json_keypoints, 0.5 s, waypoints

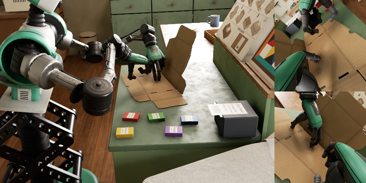R 481 -11 56, 13 5 -99, 94 32 14, 30, tips 16 16 107, 16 78 108, 6 44 74, -10 40 66, -22 39 60. L 555 113 15, 2 -2 -100, -14 99 -2, 96, tips 16 9 122, 24 -106 124, 7 -106 125, -10 -40 66, -21 -39 60. Base. Camera 336 -1266 567, 9 90 -42, 99 -12 -5
{"right": {"points": [465.5, -16.8, 174.8, 457.2, -18.5, 52.5, 504.1, -2.7, 59.3], "thumb": [15.6, 16.1, 106.8], "index": [15.9, 78.3, 107.6], "middle": [6.2, 43.7, 74.0], "ring": [-9.9, 40.4, 66.0], "little": [-21.6, 38.9, 59.9]}, "left": {"points": [552.4, 115.5, 135.1, 547.1, 170.6, 13.8, 563.7, 55.8, 16.5], "thumb": [16.4, 9.5, 122.1], "index": [23.9, -106.0, 124.2], "middle": [6.9, -106.5, 125.0], "ring": [-9.8, -40.0, 66.3], "little": [-21.2, -38.6, 59.7]}, "base": [0.0, 0.0, 0.000]}

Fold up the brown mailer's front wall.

{"right": {"points": [442.4, -19.9, 171.3, 434.2, -21.5, 49.0, 481.1, -5.7, 55.9], "thumb": [15.7, 15.9, 106.8], "index": [15.9, 78.4, 107.6], "middle": [6.2, 43.5, 73.2], "ring": [-9.9, 40.7, 65.8], "little": [-20.8, 38.9, 59.6]}, "left": {"points": [552.5, 113.2, 123.3, 546.3, 166.2, 3.5, 560.0, 61.4, 3.0], "thumb": [13.4, 7.4, 122.1], "index": [23.8, -105.9, 124.3], "middle": [8.9, -101.5, 127.0], "ring": [-10.0, -40.1, 66.6], "little": [-21.1, -39.5, 59.3]}, "base": [0.1, 0.0, 0.000]}
